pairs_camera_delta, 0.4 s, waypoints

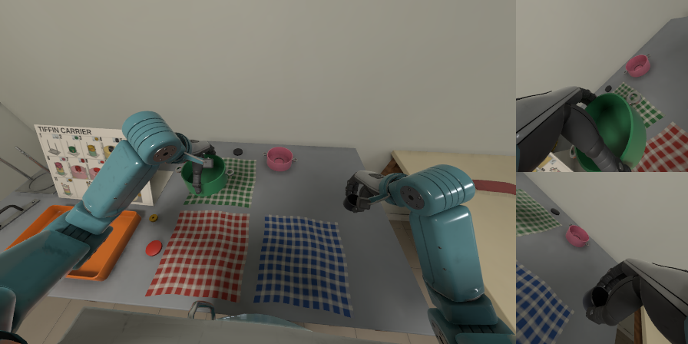R 273 81 492, 0 67 74, 9 -74 67, 37, tips 16 19 124, 21 71 126, 4 71 125. L -153 -1 504, 0 67 74, -8 74 -67, 96, tips 16 22 117, 22 -111 119, 5 -110 124. Base. Head 5 48. Camera 621, 0 -67 -74

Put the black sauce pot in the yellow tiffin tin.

R: position x=-1 y=+0 z=+0 rotation rx=+0.0 ry=+0.1 rz=+0.0 grip=-15 thumb thumb_x=+1 thumb_y=+16 thumb_z=-4 index index_x=-1 index_y=-11 index_z=-2 middle middle_x=+0 middle_y=-5 middle_z=-1 | L: position x=-1 y=+0 z=+0 rotation rx=+0.0 ry=+0.1 rz=+0.0 thumb thumb_x=-3 thumb_y=-14 thumb_z=+4 index index_x=-1 index_y=+21 index_z=+6 middle middle_x=+1 middle_y=+21 middle_z=+2 | base forward=+0 left=+75 turn_left=-0.1
